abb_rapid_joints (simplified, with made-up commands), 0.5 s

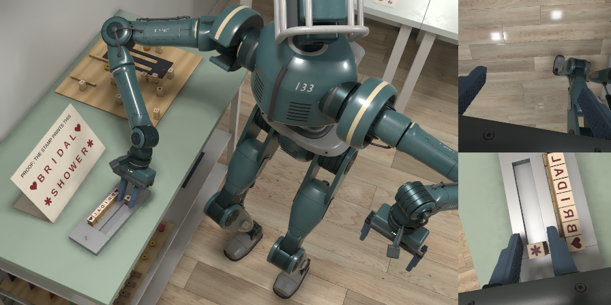R joints 83 57 -117 114 -142 48 75, 479 -246 41, 51 6 -86, 11 -99 0, 30. L joints -40 84 67 120 100 -115 27, 296 433 302, 0 0 -100, 0 -100 0, 110. Torso joints 379. Base. Camera 1044 499 1456, -50 -35 -79, -63 78 5
T_ROB_R: MoveAbsJ [83.2,57.5,-116.7,113.6,-142.3,48.4,75.0], v10, fine, tool0;
T_ROB_R: g_MoveTo 30.0;
T_ROB_L: MoveAbsJ [-39.7,84.0,66.5,120.0,99.8,-115.3,27.2], v10, fine, tool0;
T_ROB_L: g_MoveTo 110.0;
Set_torso [379.1];
Set_base [0.0,0.0,0.0];

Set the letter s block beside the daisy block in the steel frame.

T_ROB_R: MoveAbsJ [92.3,75.6,-120.5,126.2,-135.2,49.1,60.1], v200, fine, tool0;
T_ROB_L: MoveAbsJ [-39.6,84.0,66.6,120.0,99.9,-115.4,27.3], v10, fine, tool0;
